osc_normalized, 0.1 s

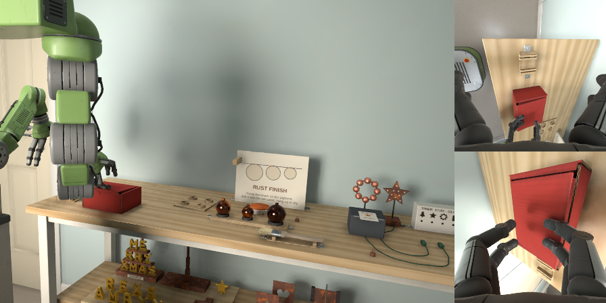R 520 23 121, 67 -2 -74, -74 1 -67, 43, tips 19 -30 147, 18 29 146, -18 29 146, -18 -30 146. L 491 270 205, 34 -1 -94, 94 0 34, 126, tips 18 101 127, 18 -102 129, -18 -103 128, -18 103 128. Base. Camera -642 -819 477, 95 28 -16, 29 -96 5

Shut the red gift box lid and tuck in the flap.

[0.000, 0.000, 0.000, 0.000, 0.000, 0.000, 0.31, 0.000, 0.000, 0.000, 0.000, 0.006, 0.001, 0.000, 0.000, 0.000, 0.000, 0.000, 0.000, 0.000, 0.000, 0.000, 0.000, 0.000, 0.000, -1.00, 0.000, 0.000, 0.000, 0.000, 0.000, 0.000, 0.000, 0.000, 0.000, 0.000, 0.000, 0.000, 0.000, 0.000, 0.000]
